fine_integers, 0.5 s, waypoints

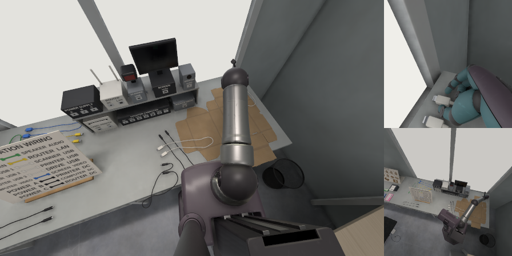R 819 -258 22, 63 22 -74, 32 -95 0, 13, tips 15 27 124, 15 66 125, 6 44 74, -10 40 66, -22 39 60. Base. Head -6 61. Camera 9 145 751, 48 -5 -87, -11 -99 0
81925,-25771,2208,-27898,-4619,-10726,1290,1470,2706,12410,1520,6623,12511,624,4370,7445,-996,3987,6566,-2155,3927,5959,0,0,0,-1110,10609

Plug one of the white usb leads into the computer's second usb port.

81834,-25805,980,-27902,-4622,-10726,1298,1454,2711,12413,1494,6670,12515,687,4362,7452,-999,3991,6562,-2115,3872,5897,-8,5,0,-1106,10609
